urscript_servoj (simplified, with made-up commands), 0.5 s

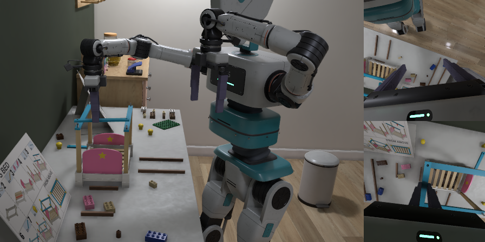R joints 102 25 -96 60 -78 97 61, 579 -198 283, -4 3 -100, -46 -89 0, 19. L joints 134 40 -98 111 129 -98 71, 340 152 418, 0 0 -100, 0 100 0, 128. Torso joints 386. Base. Camera 1052 1130 772, -51 -80 -33, -85 52 6
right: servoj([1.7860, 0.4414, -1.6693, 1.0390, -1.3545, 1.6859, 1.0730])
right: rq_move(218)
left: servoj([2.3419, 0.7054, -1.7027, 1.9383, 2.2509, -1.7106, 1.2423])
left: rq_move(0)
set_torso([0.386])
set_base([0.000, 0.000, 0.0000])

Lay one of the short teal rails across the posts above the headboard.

right: servoj([1.7686, 0.4507, -1.6761, 1.0531, -1.3608, 1.6736, 1.0752])
right: rq_move(255)
set_base([0.000, 0.000, -0.0002])
